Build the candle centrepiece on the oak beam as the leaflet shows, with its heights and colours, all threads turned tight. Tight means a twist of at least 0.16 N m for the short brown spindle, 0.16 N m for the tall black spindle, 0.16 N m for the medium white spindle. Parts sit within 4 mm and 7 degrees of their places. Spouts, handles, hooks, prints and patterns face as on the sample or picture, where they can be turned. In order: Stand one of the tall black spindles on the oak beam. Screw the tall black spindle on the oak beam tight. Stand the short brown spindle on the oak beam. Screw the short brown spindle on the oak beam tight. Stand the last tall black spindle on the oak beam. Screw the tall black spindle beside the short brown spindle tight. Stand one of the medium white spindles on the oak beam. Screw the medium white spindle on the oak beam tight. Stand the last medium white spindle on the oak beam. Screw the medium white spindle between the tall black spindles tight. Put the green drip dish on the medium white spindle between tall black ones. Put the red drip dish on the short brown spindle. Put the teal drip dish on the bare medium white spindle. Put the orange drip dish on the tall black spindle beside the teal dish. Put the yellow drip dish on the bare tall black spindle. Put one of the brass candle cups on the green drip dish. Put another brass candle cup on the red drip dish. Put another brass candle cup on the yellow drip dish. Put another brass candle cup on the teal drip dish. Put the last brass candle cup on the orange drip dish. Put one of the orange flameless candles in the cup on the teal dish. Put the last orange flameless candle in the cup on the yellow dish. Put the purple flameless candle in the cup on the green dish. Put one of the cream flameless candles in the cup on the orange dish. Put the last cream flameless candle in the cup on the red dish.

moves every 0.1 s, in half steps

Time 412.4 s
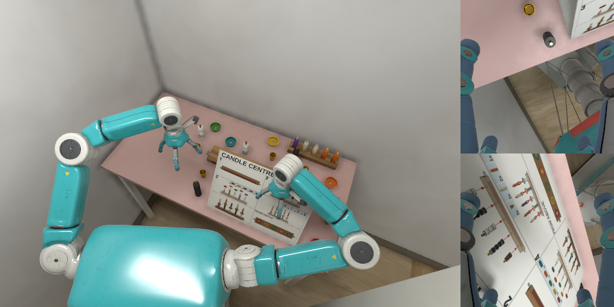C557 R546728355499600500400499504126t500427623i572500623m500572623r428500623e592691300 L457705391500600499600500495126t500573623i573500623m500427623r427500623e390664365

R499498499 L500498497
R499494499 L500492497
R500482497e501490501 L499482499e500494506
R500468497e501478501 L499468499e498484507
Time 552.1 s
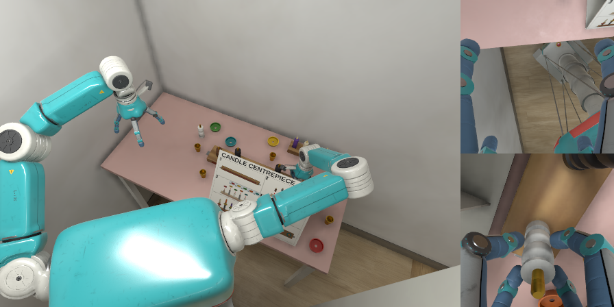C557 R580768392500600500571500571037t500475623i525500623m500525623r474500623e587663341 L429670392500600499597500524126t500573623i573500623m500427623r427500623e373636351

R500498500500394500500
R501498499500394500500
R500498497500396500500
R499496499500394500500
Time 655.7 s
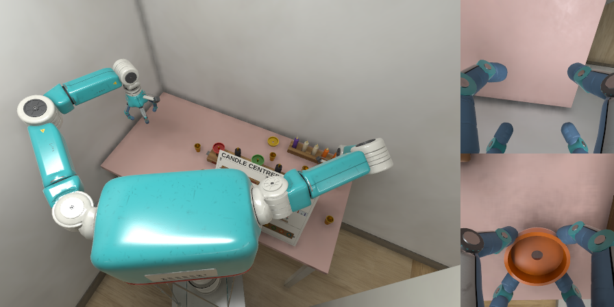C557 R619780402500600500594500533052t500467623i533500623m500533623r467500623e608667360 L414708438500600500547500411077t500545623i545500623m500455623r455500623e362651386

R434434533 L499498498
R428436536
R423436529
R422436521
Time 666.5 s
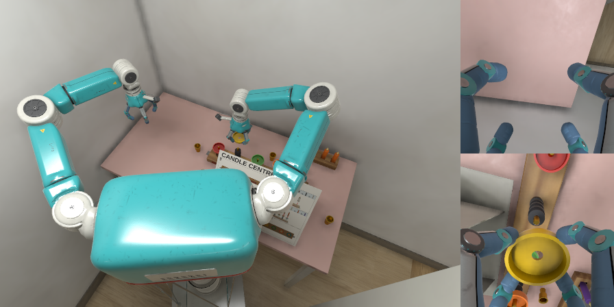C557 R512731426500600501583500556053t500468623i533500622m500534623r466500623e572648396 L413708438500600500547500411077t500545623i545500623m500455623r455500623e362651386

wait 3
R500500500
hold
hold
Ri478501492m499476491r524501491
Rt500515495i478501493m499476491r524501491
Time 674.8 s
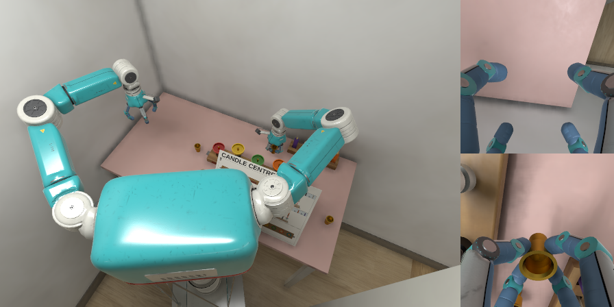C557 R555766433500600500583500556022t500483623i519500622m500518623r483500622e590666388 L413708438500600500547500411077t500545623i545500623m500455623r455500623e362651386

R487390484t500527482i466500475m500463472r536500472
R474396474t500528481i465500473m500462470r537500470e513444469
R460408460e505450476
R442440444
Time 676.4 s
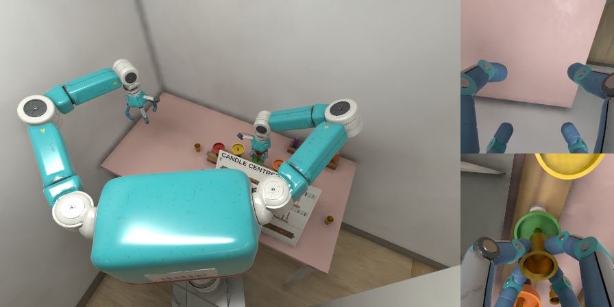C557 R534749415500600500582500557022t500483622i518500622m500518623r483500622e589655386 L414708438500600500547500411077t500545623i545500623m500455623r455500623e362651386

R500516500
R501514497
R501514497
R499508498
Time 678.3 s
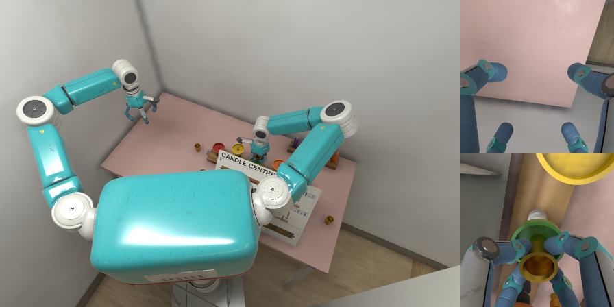C557 R534755414500600500582500557022t500484622i518500621m500518622r483500622e587659389 L413708437500600500547500411077t500545623i545500623m500455623r455500623e362651386

R502490499
R502490499
hold
hold
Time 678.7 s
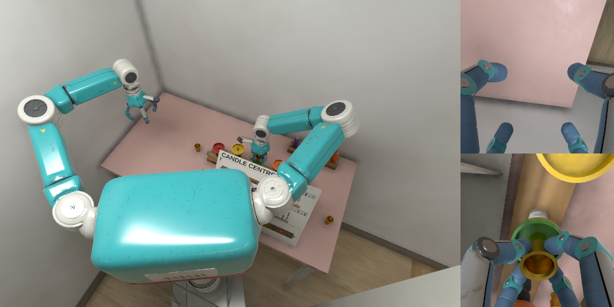C557 R534755414500600499582501557022t500483622i518500622m500518623r483500622e588658388 L414708438500600500547500411077t500545623i545500623m500455623r455500623e362651386

hold
R499496498
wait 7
Rt500526483i466500475m500463472r536500472
Rt500513493i482500490m500480489r520500489
R502494499t500499500i499500500m500499500r501500500
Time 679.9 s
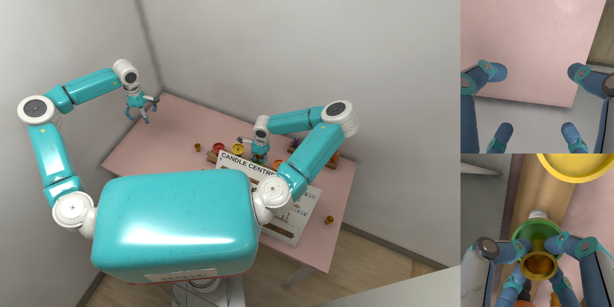C557 R534755414500600500582500557022t500483622i519500622m500519623r483500622e588658388 L413708438500600500547500411077t500545623i545500623m500455623r455500623e362651386

R502492499t500498500i501500500m500501500r499500500
Rt500498500i502500500m500502500r498500500
Rt500498499i503500499m500503499r497500499
Rt500492500i509500500m500509500r491500500
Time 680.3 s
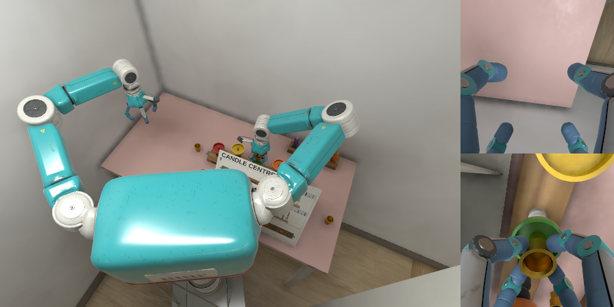C557 R534754415500600500582500557028t500480623i521500622m500521623r480500623e588658388 L413708438500600500547500411077t500545623i545500623m500455623r455500623e362651386

Rt500488500i511500501m500511500r487500500
Rt500490500i508500501r490500500
Rt500495500m500505500
Rr498500500
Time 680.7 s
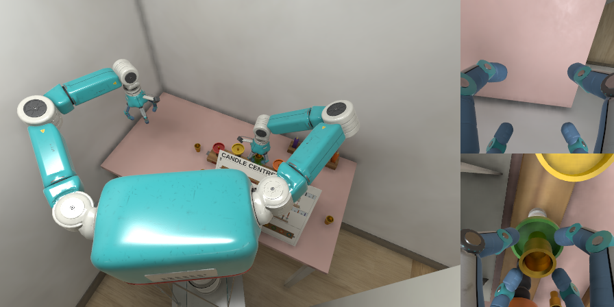C557 R534754415500600500582500557049t500469623i530500623m500531623r470500623e588658388 L413708438500600500547500411077t500545623i545500623m500455623r455500623e362651386

hold
hold
R497482499
R494456500500498500500
R468448507500488500500
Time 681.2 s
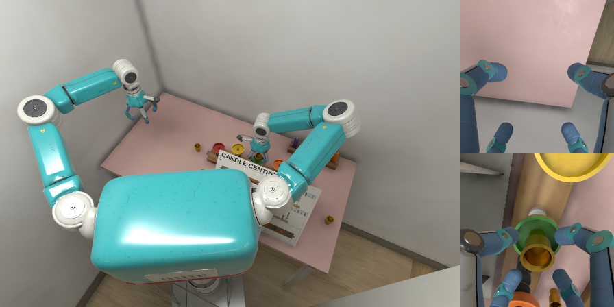C557 R534752415500600500582500557050t500468623i531500623m500532623r468500623e588656387 L414708438500600500547500411077t500545623i545500623m500455623r455500623e362651386

R432458513500476500500
R404474520500470500500
R397486523499468498500e416500560
R397490523500468500500e408498555
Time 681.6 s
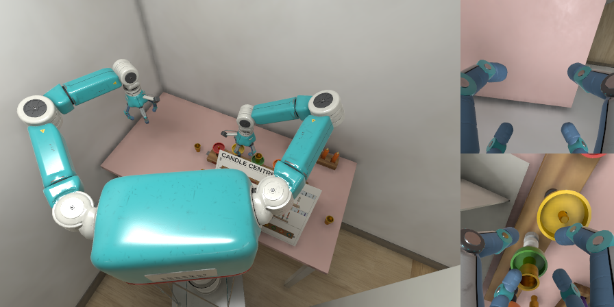C557 R515744419500600499568500573050t500468623i531500623m500532623r468500623e575655397 L413708438500600500547500411077t500545623i545500623m500455623r455500623e362651386

R398490520500468500500e411504547
R408492518500472500500e422508536
R422494515501476502500e435512526
R450494510503484501500
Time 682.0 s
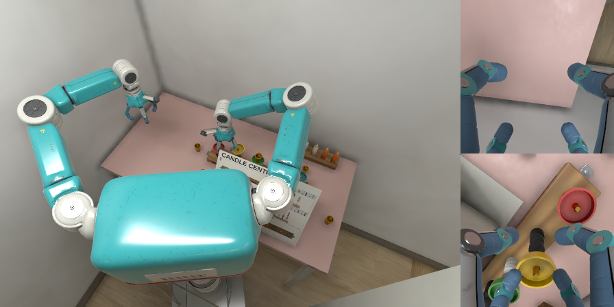C557 R495743423500600499551500586050t500468623i531500623m500532623r468500623e558656405 L413708438500600500547500411077t500545623i545500623m500455623r455500623e362651386

R479496502
hold
hold
hold
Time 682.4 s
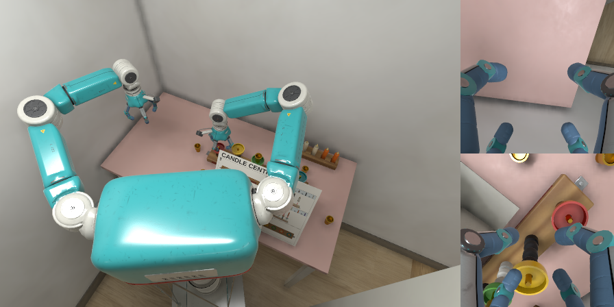C557 R493743424500600500549500587050t500468623i531500623m500532623r468500623e555656406 L414708438500600500547500411077t500545623i545500623m500455623r455500623e362651386

B499500505
B496500516
B493500532
R498494494 L497494493 B490501545
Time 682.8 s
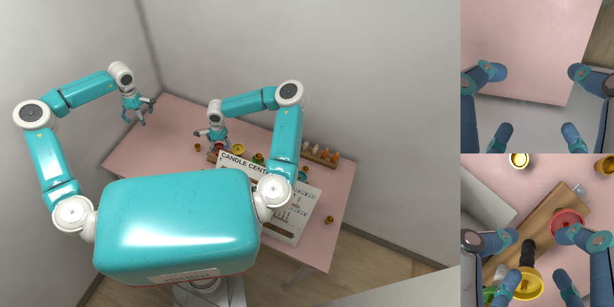C557 R488743424500600500544500590050t500468623i531500623m500532623r468500623e552656408 L408708434500600500551500414077t500545623i545500623m500455623r455500623e360651379

R497496497500498500500 B488502556
L499498498 B487504564
L498500501 B486506570
B486508572
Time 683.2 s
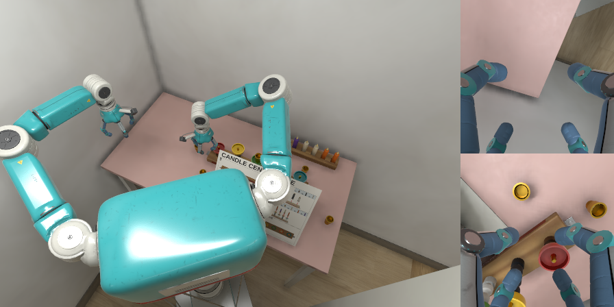C557 R473743420500600500528500596050t500468623i531500623m500532623r468500623e538656416 L392708417500600500564500423077t500545623i545500623m500455623r455500623e353651356

B488510570
R500498500 B490512564
B492514554
B495515537
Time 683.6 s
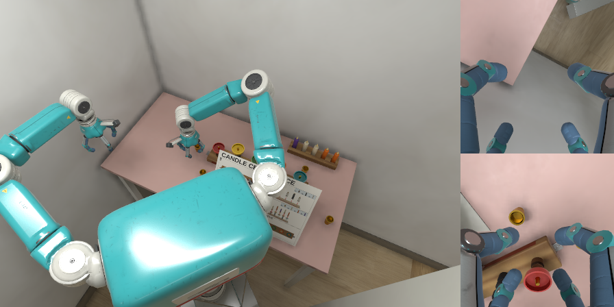C557 R461743416500600500515500599050t500468623i531500623m500532623r468500623e525656421 L382708402500600500574500433077t500545623i545500623m500455623r455500623e351651335

R502498500
L502498502
R504496500500502500500 L504496500
hold
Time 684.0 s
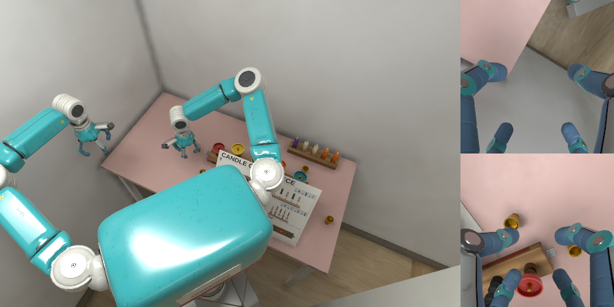C557 R456743416500600500511500599050t500468623i531500623m500532623r468500623e521656423 L378708398500600500577500436077t500545623i545500623m500455623r455500623e351651330

R502496496
L500498500
hold
hold
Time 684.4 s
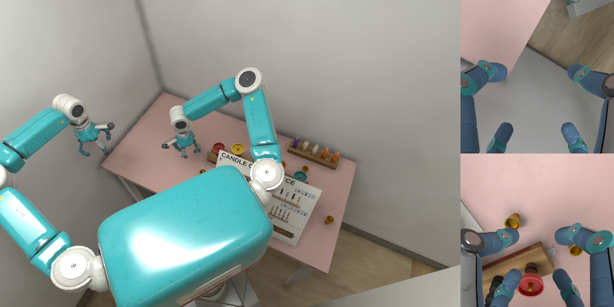C557 R456743416500600500511500599050t500468623i531500623m500532623r468500623e521656423 L378708398500600500577500436077t500545623i545500623m500455623r455500623e351651331

hold
R512504494500502500500t500496500i505500500m500504500r496500500 B500500500
R522514490t500494500i506500500m500506500r494500500
R530540488500504500500m500505500
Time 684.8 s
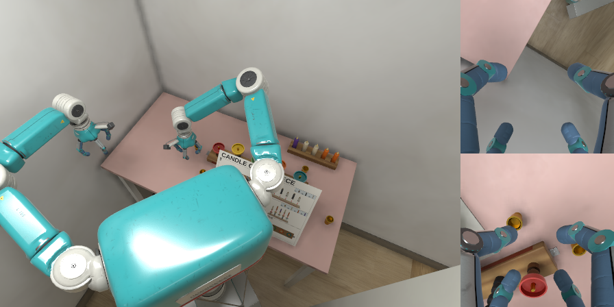C557 R458745415500600500512500599056t500465623i534500623m500534623r466500623e523657424 L378708398500600500577500436077t500545623i545500623m500455623r455500623e351651331

R536562484500506500500
R538574482500508500500
R538574484502506500500
R532562486500504500500
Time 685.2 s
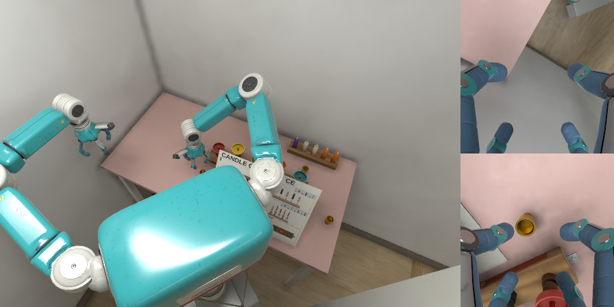C557 R467760412500600500517500599062t500462623i537500623m500537623r463500623e525665425 L378708398500600500577500436077t500545623i545500623m500455623r455500623e351651331

R524546488500504502500e502524502
R514524494e498510500
Re498502500
R500496498
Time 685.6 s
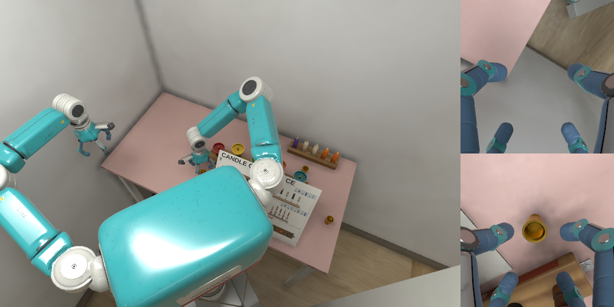C557 R470767411500600500518500598062t500462623i537500623m500537623r463500623e526668426 L378708398500600500577500436077t500545623i545500623m500455623r455500623e351651331

hold
hold
hold
R502520496t500504500i495500500m500495500r505500500
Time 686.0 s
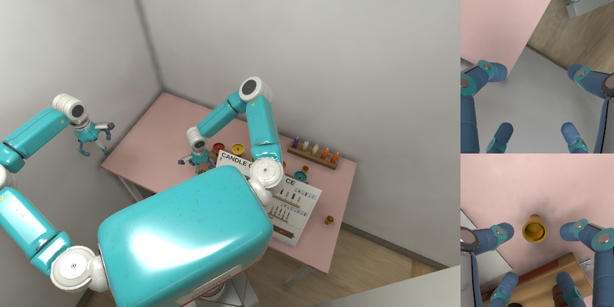C557 R470767410500600500518500598062t500462623i537500623m500537623r463500623e526668426 L378708398500600500577500436077t500545623i545500623m500455623r455500623e351651331

R502544494500500498500
R502556494t500504500m500495500
R502558496t500504500i496500500m500495500r505500500
R502546498t500504500i496500500m500495500r504500500
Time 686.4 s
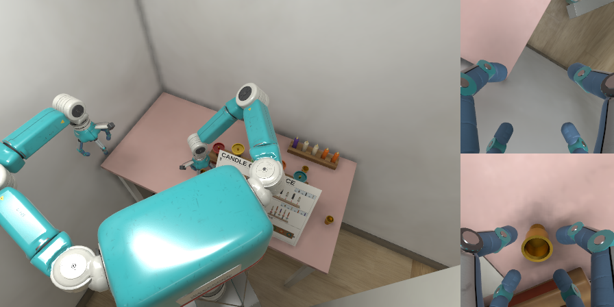C557 R470778410501600500518500598052t500467623i532500623m500532623r468500623e523677426 L378708398500600500577500436077t500545623i545500623m500455623r455500623e351651331

R500532500t500504500i496500500m500495500r504500500
R500514500t500504500i496500500m500495500r504500500
Rt500504500i496500500m500495500r504500500
Rt500504500i496500500m500495500r504500500
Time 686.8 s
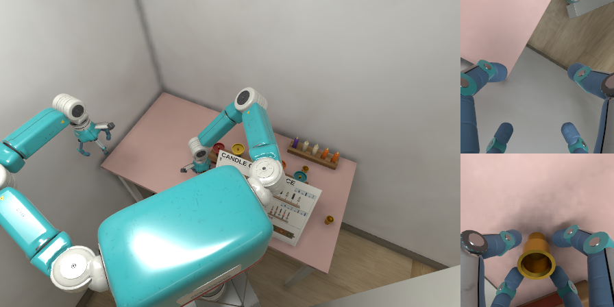C557 R470783410500600500518500598041t500472623i527500623m500526623r472500623e522680426 L378708398500600500577500436077t500545623i545500623m500455623r455500623e351651331

Rt500504500i496500500m500495500r504500500
Rt500504500i496500500m500495500r504500500
Rt500504500i496500500m500495500r504500500
Rt500504500i496500500m500495500r504500500
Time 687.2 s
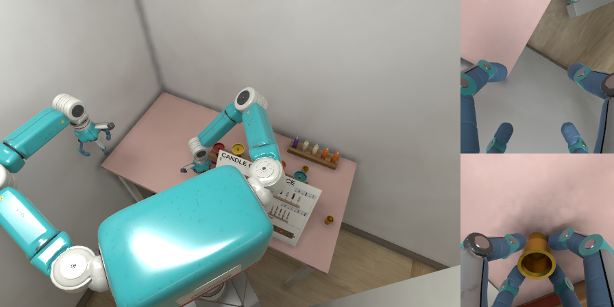C557 R470783410500600500518500598031t500477623i523500623m500521623r477500623e522680426 L378708398500600500577500436077t500545623i545500623m500455623r455500623e351651331

Rt500504500i496500500m500495500r504500500
Rt500504500i496500500m500494499r504500500
Rt500499500i496500500m500500499r504500500
Ri501500500m500500499r502500500
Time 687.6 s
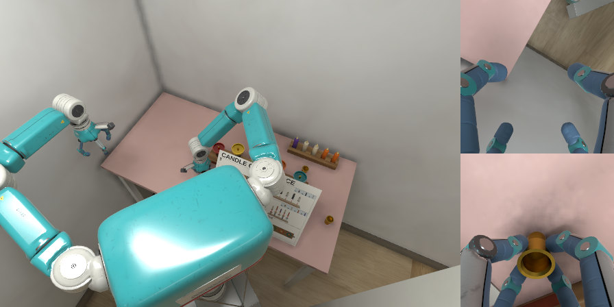C557 R470783410500600500518500598026t500479623i520500623m500518624r480500623e522680426 L378708398500600500577500436077t500545623i545500623m500455623r455500623e351651331

Rt500512495i485500493m500482492r515500493
Rt500523488i470500481m500468480r529500481
Rt500529481i462500470m500461468r537500470
hold
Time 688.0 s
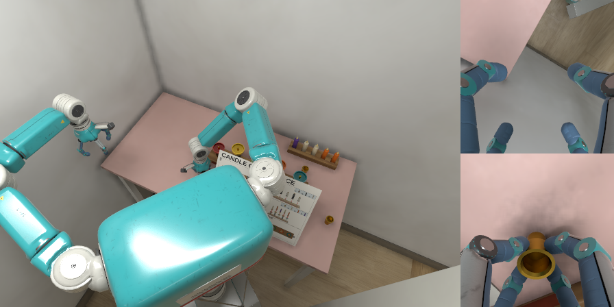C557 R470783410500600500518500598022t500481622i518500622m500516623r482500622e522680426 L378708398500600500577500436077t500545623i545500623m500455623r455500623e351651331

Rt500527482i464500471m500462469r536500472
Ri464500472
R500494498
R500472500
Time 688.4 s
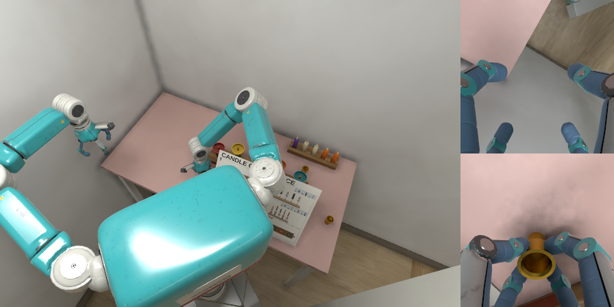C557 R470783410500600500518500598022t500481622i518500622m500516623r483500622e522680426 L378708398500600500577500436077t500545623i545500623m500455623r455500623e351651331

R500446506
R498430526
R497422546e524444500
R497428566e522450498
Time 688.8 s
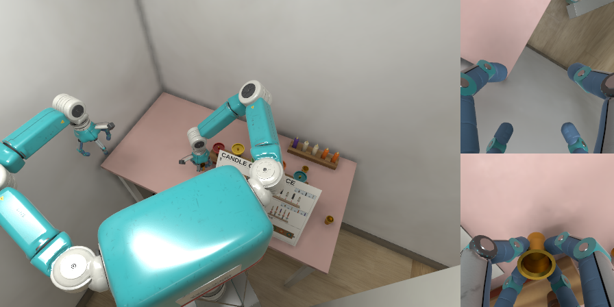C557 R470769415500600500518500598022t500481622i518500622m500516623r483500622e526671426 L378708398500600500577500436077t500545623i545500623m500455623r455500623e351651331

R503438576e528464498
R525442572e544466497
R549442561
R565444547
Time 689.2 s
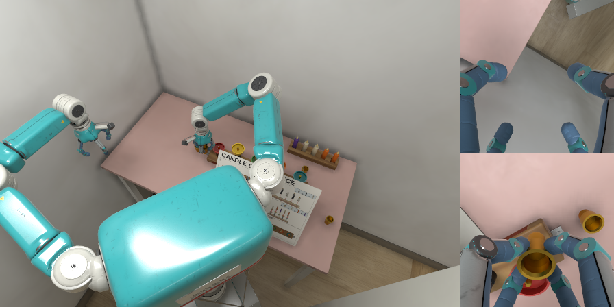C557 R475757431501600500518500598022t500481622i518500622m500516623r483500622e535663425 L378708398500600500577500436077t500545623i545500623m500455623r455500623e351651331

R574446535
R568456523m500462468r535500473
R554468515500500500500
R530482504
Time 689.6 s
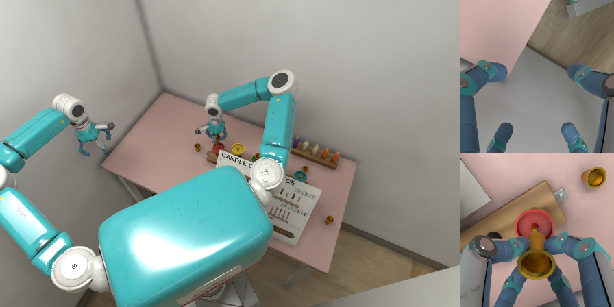C557 R489748437500600500518500598022t500481622i518500622m500516623r483500622e550658422 L378708398500600500577500436077t500545623i545500623m500455623r455500623e351651331

hold
hold
hold
R500516498
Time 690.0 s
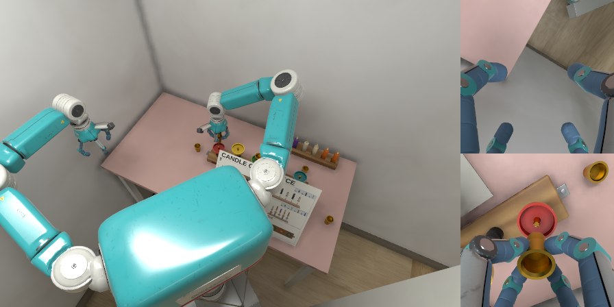C557 R490747437501600500518500598022t500481622i518500622m500516623r483500622e551657421 L378708398500600500577500436077t500545623i545500623m500455623r455500623e351651331

R498534498e484514508
R498540498
R498532500
R500526498
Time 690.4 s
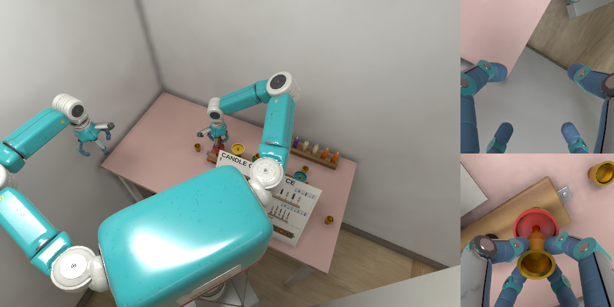C557 R489755437501600500518500598022t500481622i518500622m500516623r483500622e548661423 L378708398500600500577500436077t500545623i545500623m500455623r455500623e351651331

R502518498
R502516498
R500514498
hold
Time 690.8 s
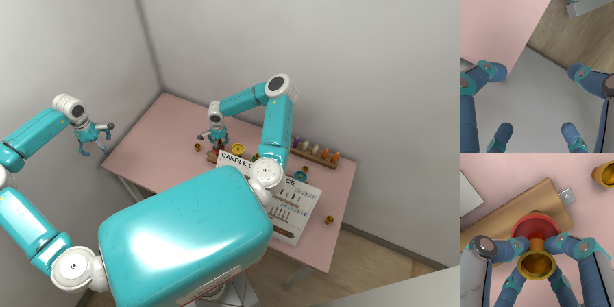C557 R489759437500600500518500598022t500481622i518500622m500516623r483500622e547663424 L378708398500600500577500436077t500545623i545500623m500455623r455500623e351651331

hold
Rr535501474
hold
R502506498
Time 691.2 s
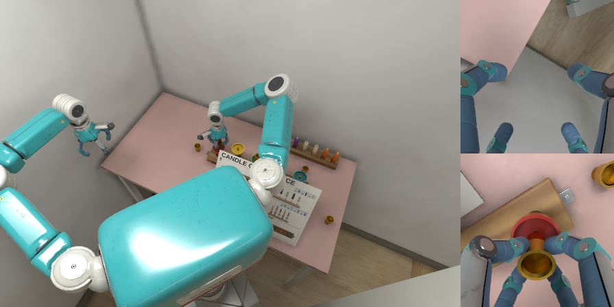C557 R489759437500600500518500598022t500481622i518500622m500516623r483500622e547664424 L378708398500600500577500436077t500545623i545500623m500455623r455500623e351651331

R502512498
R502516500
R502520500
R502520500
